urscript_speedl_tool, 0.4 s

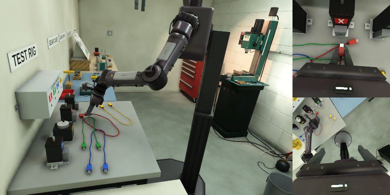R -45 -85 1213, 0 100 0, 28 0 96, 110. L -297 507 961, -42 90 -10, -23 0 97, 18. Base. Camera 559, 3 37 93, 100 -8 0

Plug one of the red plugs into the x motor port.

speedl(in_tool([0.003, 0.000, 0.001, 0.00, 0.00, 0.00]), a=5) # right
rq_move(0) # right
speedl(in_tool([0.028, -0.005, 0.032, 0.01, 0.01, -0.04]), a=5) # left
rq_move(255) # left
set_base([0.000, 0.000, 0.000])
